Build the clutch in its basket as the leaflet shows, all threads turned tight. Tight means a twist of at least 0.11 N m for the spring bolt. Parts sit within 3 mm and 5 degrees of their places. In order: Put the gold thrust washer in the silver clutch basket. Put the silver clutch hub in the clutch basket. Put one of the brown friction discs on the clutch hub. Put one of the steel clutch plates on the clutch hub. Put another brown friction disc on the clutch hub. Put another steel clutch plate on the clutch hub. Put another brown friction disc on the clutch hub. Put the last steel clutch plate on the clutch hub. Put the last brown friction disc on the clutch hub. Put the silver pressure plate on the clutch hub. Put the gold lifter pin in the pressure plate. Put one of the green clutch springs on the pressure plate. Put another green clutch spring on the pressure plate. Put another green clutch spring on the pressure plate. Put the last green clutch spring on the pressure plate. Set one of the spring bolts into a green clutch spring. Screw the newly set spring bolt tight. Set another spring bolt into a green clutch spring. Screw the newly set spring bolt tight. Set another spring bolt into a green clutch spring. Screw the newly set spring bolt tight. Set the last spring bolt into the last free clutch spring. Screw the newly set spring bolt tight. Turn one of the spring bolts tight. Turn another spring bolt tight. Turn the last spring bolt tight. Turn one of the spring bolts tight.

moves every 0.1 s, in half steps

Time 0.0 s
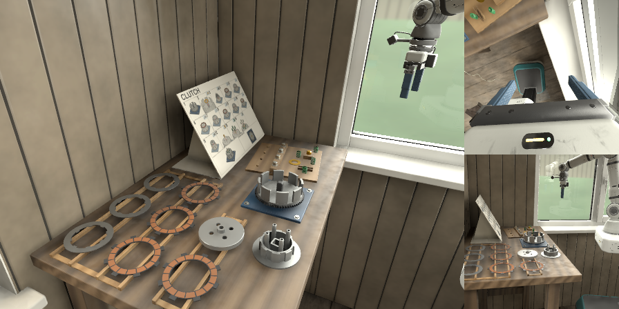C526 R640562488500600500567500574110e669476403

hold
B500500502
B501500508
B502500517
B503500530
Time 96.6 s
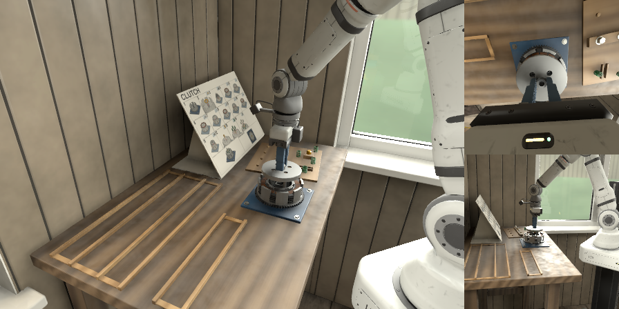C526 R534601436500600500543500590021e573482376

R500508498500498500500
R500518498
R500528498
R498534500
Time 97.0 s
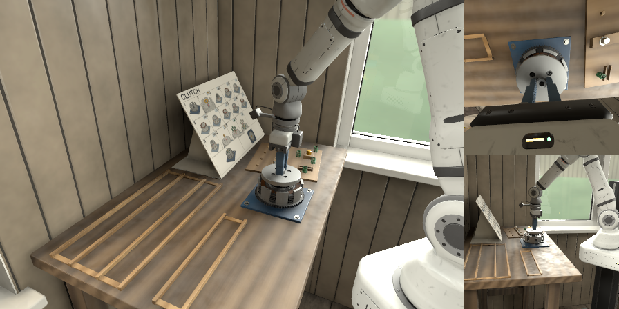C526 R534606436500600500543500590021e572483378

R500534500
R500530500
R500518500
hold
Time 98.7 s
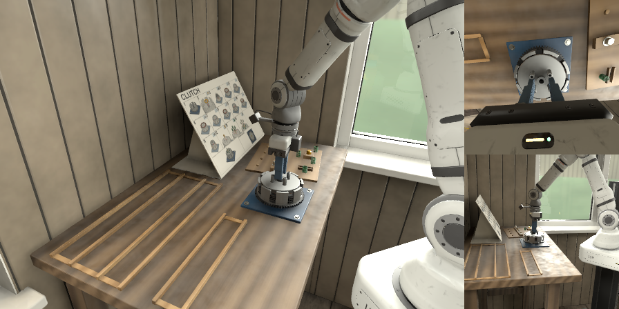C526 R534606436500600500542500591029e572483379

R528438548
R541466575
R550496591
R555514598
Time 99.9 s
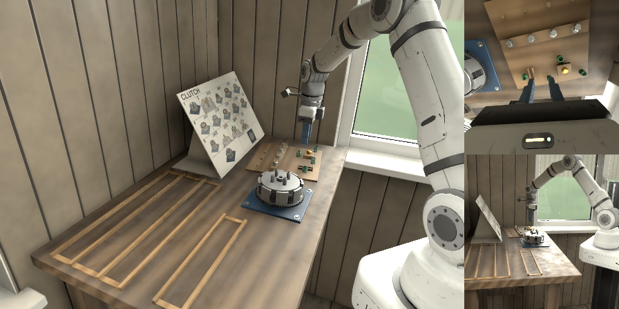C526 R562604488500600499542501591029e581501410

R549534587
R532552559
R515562529
R502546509
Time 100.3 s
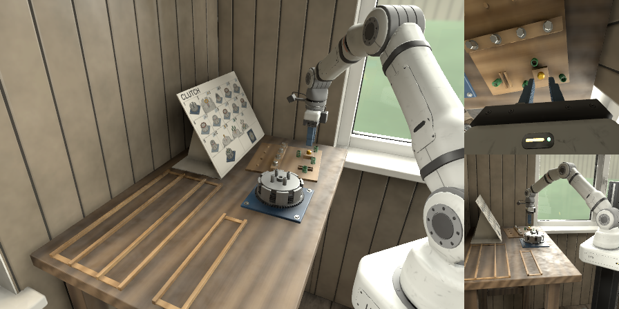C526 R571615503500600499542501591029e584512421

R500520502
R500504500
hold
hold
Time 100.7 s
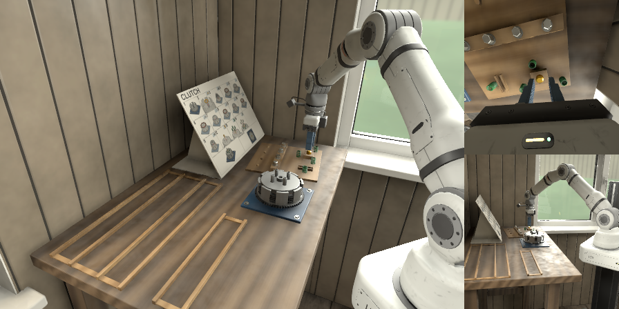C526 R571617504500600500542500591029e583514422

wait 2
R499512496
R498522491
R497526493
R498522498
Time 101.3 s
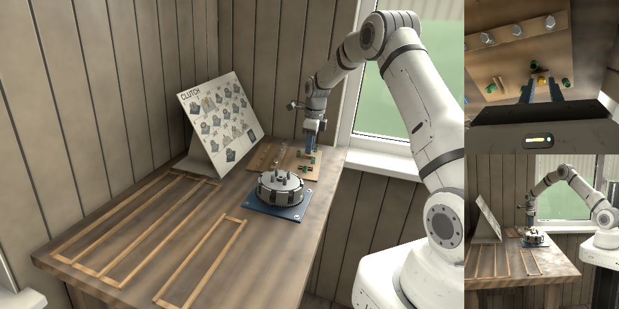C526 R570620503500600500542500591029e583514423

R500514498
hold
hold
R500500502500500500471
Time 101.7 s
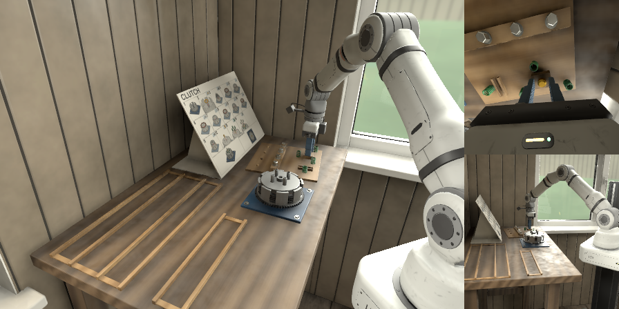C526 R570623502500600500542500591029e583515423

hold
hold
hold
hold
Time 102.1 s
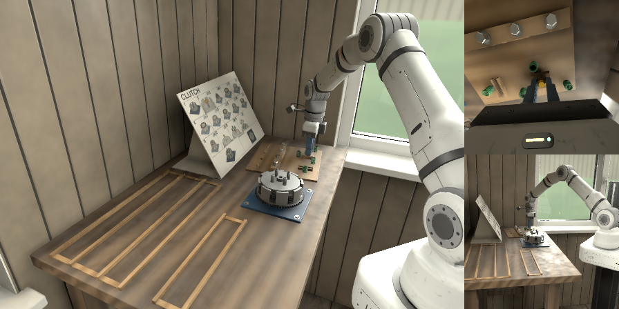C526 R570623503500600500542500591017e583515423

hold
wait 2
R498474498
R495448493
R483432470
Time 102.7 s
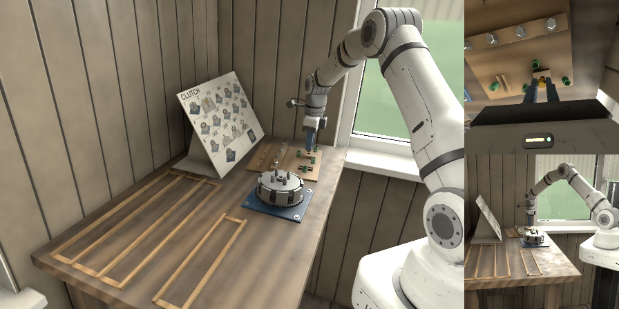C526 R570616502500600500542500591017e583513422

R470436443
R456448422
R450462411
R448472407
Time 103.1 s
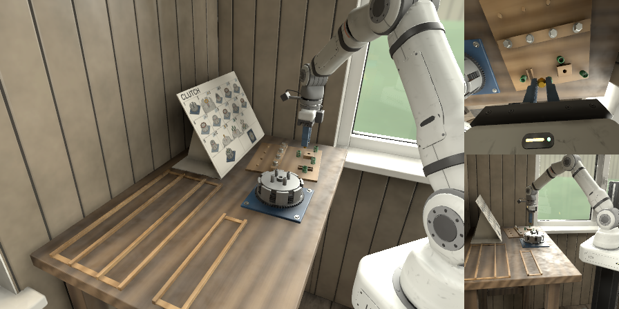C526 R561606486500600500542500591017e580500409

R448472407
R448472407
R448472407
R448472407
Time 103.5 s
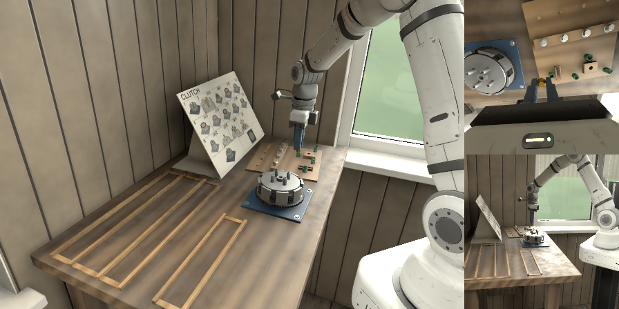C526 R551601467500600500542500591017e577490395

R448470407
R448472409
R448474409
R448478407
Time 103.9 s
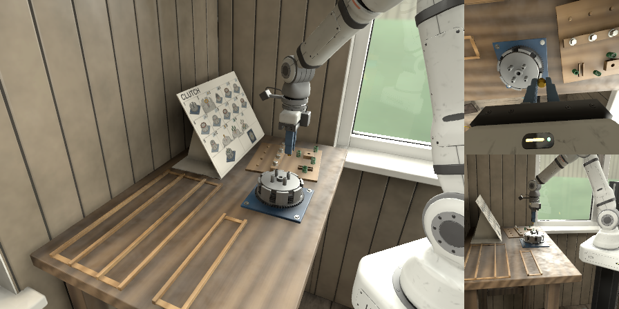C526 R540595448500600500542500591017e576483381

R452486411
R465516436
R480544466
R492542488
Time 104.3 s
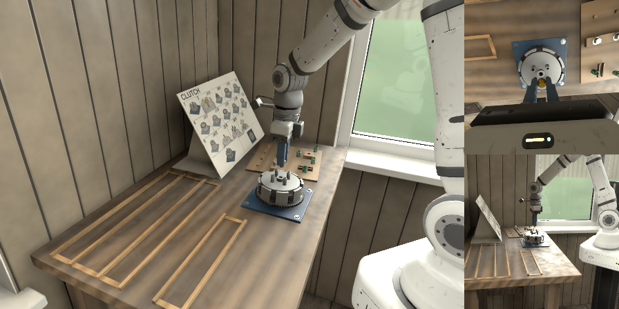C526 R534600436500600500543500591017e574481375

R498520498
hold
hold
hold
